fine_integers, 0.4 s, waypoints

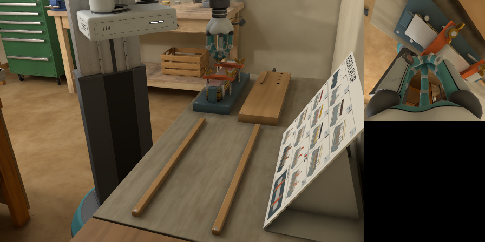R 190 379 100, 0 0 -100, 49 -87 0, 10, tips 0 -10 145, 11 -3 147, 8 12 147, -8 12 146, -11 -3 147. Camera 1382 -328 491, -82 37 -44, 43 90 -5
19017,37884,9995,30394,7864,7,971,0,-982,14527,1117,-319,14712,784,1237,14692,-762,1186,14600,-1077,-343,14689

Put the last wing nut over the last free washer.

19062,37824,9844,30407,7866,16,5546,0,-4043,14605,4121,-1038,14791,2352,3170,14683,-2334,3208,14679,-4101,-1019,14766
